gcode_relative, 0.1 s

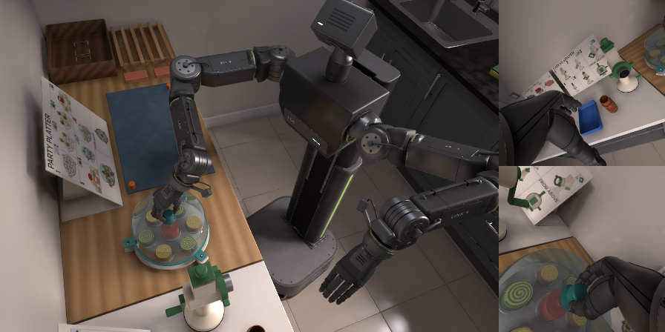R 600 -56 132, 3 -4 -100, 100 -6 3, 24, tips 12 20 104, 19 57 106, 5 57 105, -9 36 47, -18 36 42. L 418 402 311, 0 0 -100, -100 0 0, 81, tips 13 10 103, 18 -89 104, 3 -90 105, -11 -90 102, -24 -88 86. Base. Camera 805 475 1062, -43 -45 -78, -78 62 8

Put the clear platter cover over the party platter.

T1 G91 G1 X0.0 Y0.0 Z0.0 A0.0 B0.0 C0.0 S9.7
